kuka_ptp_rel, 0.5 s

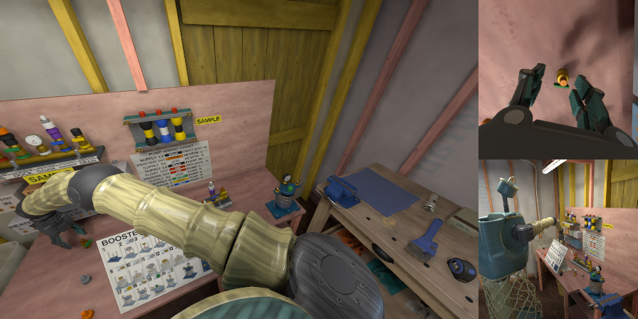R joints 97 -17 19 38 -20 -61 2, 948 141 94, -1 -1 -100, 46 -89 1, 56. Torso joints 756. Base. Head -49 35. Camera 108 -67 822, 53 -62 -58, -76 -65 0

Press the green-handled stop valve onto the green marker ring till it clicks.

PTP_REL {A1 -0.18, A2 0.05, A3 -0.02, A4 -0.40, A5 0.00, A6 -0.23, A7 -0.17}
